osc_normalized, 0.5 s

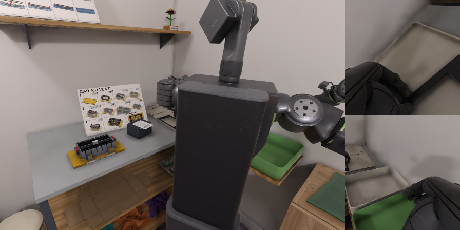R 325 -269 307, -11 51 -85, 98 18 -2, 81, tips 13 -10 103, 18 89 104, 3 90 105, -11 90 102, -24 88 86. L 626 380 17, 3 -2 -100, -90 44 -4, 6, tips 12 -30 104, 20 -48 105, 5 -48 104, -8 -34 49, -18 -33 44. Base. Camera -514 -53 578, 85 35 -40, 40 -92 4

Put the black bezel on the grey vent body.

[-0.001, -0.001, 0.000, 0.000, 0.000, 0.000, -1.00, 0.000, 0.000, 0.000, 0.000, 0.000, 0.000, 0.000, 0.000, 0.000, 0.000, 0.000, 0.000, 0.000, 0.000, 0.000, 0.000, 0.002, 0.164, 0.059, 0.108, 0.001, 1.00, 0.000, 0.000, 0.000, 0.000, 0.000, 0.000, 0.000, 0.000, 0.000, 0.000, 0.000, 0.000, -0.002, -0.006, -0.005, 0.000, 0.000, 0.000]
